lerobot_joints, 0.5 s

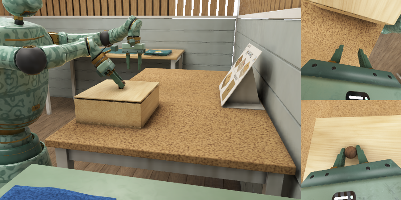R joints 103 19 -86 104 81 -96 100, 605 -2 931, 62 16 -76, 26 -97 1, 33. L joints 106 41 -74 86 140 -135 6, 582 249 961, 0 0 -100, -100 0 0, 46. Torso joints 201. Base. Camera 1004 -1074 1202, -24 93 -29, 97 25 0
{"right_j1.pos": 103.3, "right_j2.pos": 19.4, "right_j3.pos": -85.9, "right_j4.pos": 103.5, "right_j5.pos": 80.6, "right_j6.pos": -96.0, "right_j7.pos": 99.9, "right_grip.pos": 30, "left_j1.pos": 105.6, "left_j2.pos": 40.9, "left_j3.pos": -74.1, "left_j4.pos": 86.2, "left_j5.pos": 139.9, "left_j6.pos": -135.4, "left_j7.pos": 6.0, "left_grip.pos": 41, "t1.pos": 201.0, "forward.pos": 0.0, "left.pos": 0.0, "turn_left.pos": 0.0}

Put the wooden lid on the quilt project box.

{"right_j1.pos": 102.8, "right_j2.pos": 19.6, "right_j3.pos": -86.1, "right_j4.pos": 103.9, "right_j5.pos": 79.8, "right_j6.pos": -95.8, "right_j7.pos": 100.2, "right_grip.pos": 21, "left_j1.pos": 105.6, "left_j2.pos": 40.9, "left_j3.pos": -74.1, "left_j4.pos": 86.4, "left_j5.pos": 139.9, "left_j6.pos": -135.4, "left_j7.pos": 6.1, "left_grip.pos": 41, "t1.pos": 201.2, "forward.pos": -0.1, "left.pos": 0.0, "turn_left.pos": 0.0}
